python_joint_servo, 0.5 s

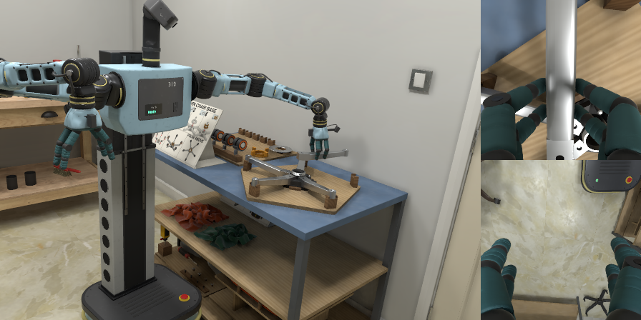R joints 57 104 -41 125 106 -99 -64, 324 -400 1045, 0 0 -100, 0 100 0, 112, tips 19 -66 131, 19 66 131, -19 66 131, -19 -66 131. L joints 68 87 -79 70 -92 74 -55, 402 647 883, 6 10 -99, 79 -62 -1, 24, tips 19 20 130, 19 -20 130, -19 -21 131, -19 21 131. Torso joints 679. Base. Camera 1289 -888 1398, -63 71 -31, 73 68 7
right.servo_j([0.990, 1.820, -0.719, 2.190, 1.849, -1.720, -1.121])
right.gripper.move(0.112)
right.move_thumb(0.019, -0.066, 0.131)
right.move_index(0.019, 0.066, 0.131)
right.move_middle(-0.019, 0.066, 0.131)
right.move_ring(-0.019, -0.066, 0.131)
left.servo_j([1.182, 1.525, -1.372, 1.228, -1.601, 1.297, -0.952])
left.gripper.move(0.024)
left.move_thumb(0.019, 0.020, 0.130)
left.move_index(0.019, -0.020, 0.130)
left.move_middle(-0.019, -0.021, 0.131)
left.move_ring(-0.019, 0.021, 0.131)
torso.move(0.679)
base.move(0.000, 0.000, 0.000)

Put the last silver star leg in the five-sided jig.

right.servo_j([0.992, 1.826, -0.721, 2.193, 1.852, -1.717, -1.123])
left.servo_j([1.199, 1.261, -1.335, 1.033, -1.699, 1.288, -0.967])
left.gripper.move(0.009)
left.move_thumb(0.019, 0.003, 0.123)
left.move_index(0.019, 0.009, 0.116)
left.move_middle(-0.019, 0.010, 0.115)
left.move_ring(-0.019, -0.010, 0.115)
